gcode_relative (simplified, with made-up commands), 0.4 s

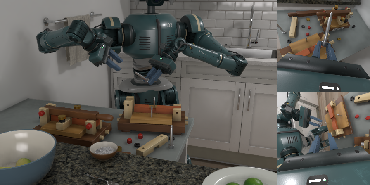R 407 -257 280, -26 71 -65, 66 -36 -65, 28. L 356 -117 187, 27 -73 -63, -91 -41 9, 19. Base. Camera 1537 -494 543, -91 26 -31, 27 96 -1

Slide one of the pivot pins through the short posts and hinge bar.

T2 G91 G1 X-17.9 Y48.1 Z-26.3 A7.5 B10.9 C10.7 S0.1
